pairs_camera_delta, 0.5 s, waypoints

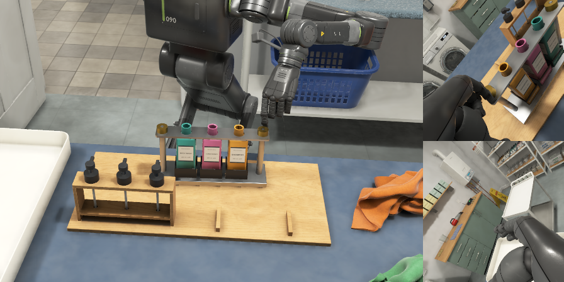R -418 -438 1260, 15 72 -68, -98 19 -2, 96, tips 15 -12 123, 21 106 124, 4 106 125, -13 107 122, -28 104 102. L 152 -61 1391, -3 81 58, 43 -51 74, 42, tips 15 -6 124, 15 -82 125, 6 -44 74, -10 -40 66, -22 -39 60. Base. Camera 933, 3 -81 -59

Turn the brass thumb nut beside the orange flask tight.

R: position x=+1 y=+0 z=+0 | L: position x=+4 y=+16 z=-21 rotation rx=+0.7 ry=+0.3 rz=+0.2 grip=+3 thumb thumb_x=+0 thumb_y=+0 thumb_z=+0 index index_x=-1 index_y=-7 index_z=+0 middle middle_x=+0 middle_y=+0 middle_z=+0 ring ring_x=+0 ring_y=+0 ring_z=+0 little little_x=+0 little_y=+0 little_z=+0 | base forward=+0 left=+0 turn_left=+0.0
